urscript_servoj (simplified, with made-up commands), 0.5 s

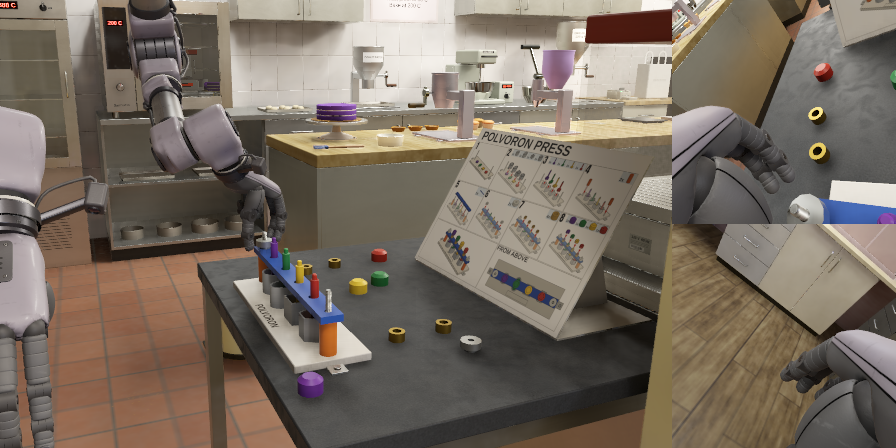R joints 39 -20 31 147 38 -152, 620 58 124, 0 0 -100, 100 0 0, 96, tips 15 -12 123, 26 105 124, 5 106 125, -16 106 122, -40 102 103. L joints -39 6 106 -23 -93 136, 80 396 87, 0 0 -100, 63 -78 0, 56, tips 15 -6 124, 23 -77 125, 5 -77 125, -11 -40 66, -27 -38 59. Torso joints 725. Base. Camera 1143 117 397, -90 35 -25, 37 93 0
right: servoj([0.6888, -0.3455, 0.5367, 2.5605, 0.6663, -2.6496])
right: rq_move(0)
right: set_thumb([0.015, -0.012, 0.123])
right: set_index([0.026, 0.105, 0.124])
right: set_middle([0.005, 0.106, 0.125])
right: set_ring([-0.016, 0.106, 0.122])
right: set_little([-0.040, 0.102, 0.103])
left: servoj([-0.6819, 0.0988, 1.8578, -0.3931, -1.6225, 2.3652])
left: rq_move(106)
left: set_thumb([0.015, -0.006, 0.124])
left: set_index([0.023, -0.077, 0.125])
left: set_middle([0.005, -0.077, 0.125])
left: set_ring([-0.011, -0.040, 0.066])
left: set_little([-0.027, -0.038, 0.059])
set_torso([0.725])
set_base([0.000, 0.000, 0.0000])

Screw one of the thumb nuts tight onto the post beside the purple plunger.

right: servoj([0.6881, -0.3458, 0.5371, 2.5615, 0.6664, -2.6503])
left: servoj([-0.5675, 0.1658, 1.8429, -0.1453, -1.8493, 2.6765])
left: rq_move(130)
left: set_thumb([0.015, -0.007, 0.124])
left: set_index([0.023, -0.067, 0.125])
left: set_middle([0.005, -0.068, 0.125])
left: set_ring([-0.012, -0.040, 0.065])
left: set_little([-0.027, -0.037, 0.059])
